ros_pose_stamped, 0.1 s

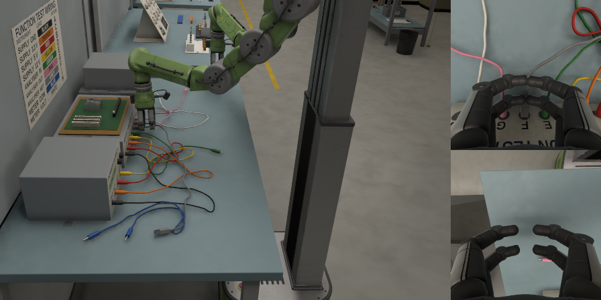R 254 -545 85, 0 0 -100, -1 100 0, 20, tips 19 -18 131, 18 18 131, -18 18 130, -18 -18 131. L 519 -33 32, -8 6 -100, -4 100 6, 0, tips 18 7 129, 18 -4 130, -18 -7 131, -18 8 130. Base. Camera 354 1445 781, -7 -87 -49, -100 5 5
right_pose: {position: {x: 0.2535, y: -0.5453, z: 0.0855}, orientation: {x: 0.005, y: -1.000, z: 0.000, w: 0.001}}
right_gripper: {position: 0.0202}
right_thumb: {thumb_x: 0.0186, thumb_y: -0.0179, thumb_z: 0.1307}
right_index: {index_x: 0.0184, index_y: 0.0183, index_z: 0.1307}
right_middle: {middle_x: -0.0184, middle_y: 0.0184, middle_z: 0.1303}
right_ring: {ring_x: -0.0184, ring_y: -0.0180, ring_z: 0.1305}
left_pose: {position: {x: 0.5191, y: -0.0334, z: 0.0318}, orientation: {x: 0.022, y: -0.999, z: -0.030, w: 0.038}}
left_gripper: {position: 0.0000}
left_thumb: {thumb_x: 0.0178, thumb_y: 0.0066, thumb_z: 0.1288}
left_index: {index_x: 0.0184, index_y: -0.0036, index_z: 0.1300}
left_middle: {middle_x: -0.0184, middle_y: -0.0073, middle_z: 0.1306}
left_ring: {ring_x: -0.0184, ring_y: 0.0078, ring_z: 0.1301}
base: {forward: 0.0000, left: 0.0000, turn_left: 0.000}

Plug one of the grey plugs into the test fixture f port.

right_pose: {position: {x: 0.2543, y: -0.5452, z: 0.0854}, orientation: {x: 0.005, y: -1.000, z: 0.001, w: 0.001}}
right_gripper: {position: 0.0201}
right_thumb: {thumb_x: 0.0186, thumb_y: -0.0178, thumb_z: 0.1308}
right_index: {index_x: 0.0184, index_y: 0.0187, index_z: 0.1306}
right_middle: {middle_x: -0.0184, middle_y: 0.0185, middle_z: 0.1304}
right_ring: {ring_x: -0.0184, ring_y: -0.0187, ring_z: 0.1308}
left_pose: {position: {x: 0.5011, y: -0.0309, z: 0.0525}, orientation: {x: 0.022, y: -0.999, z: -0.020, w: 0.025}}
left_gripper: {position: 0.0265}
left_thumb: {thumb_x: 0.0179, thumb_y: 0.0232, thumb_z: 0.1302}
left_index: {index_x: 0.0184, index_y: -0.0233, index_z: 0.1302}
left_middle: {middle_x: -0.0184, middle_y: -0.0230, middle_z: 0.1302}
left_ring: {ring_x: -0.0184, ring_y: 0.0230, ring_z: 0.1301}
base: {forward: 0.0004, left: 0.0000, turn_left: 0.000}
